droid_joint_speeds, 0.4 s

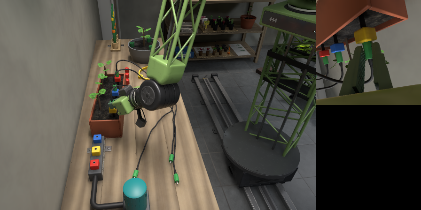R joints -3 66 96 87 -55 -22, 954 -156 126, 25 -81 -53, 95 30 -1, 14. Torso joints 882. Base. Camera 1237 484 646, -48 -63 -61, -80 60 0

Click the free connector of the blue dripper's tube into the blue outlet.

[-0.01, -0.01, 0.02, 0.01, 0.00, 0.01, 0.75, 0.001, 0.000, 0.000, 0.000]
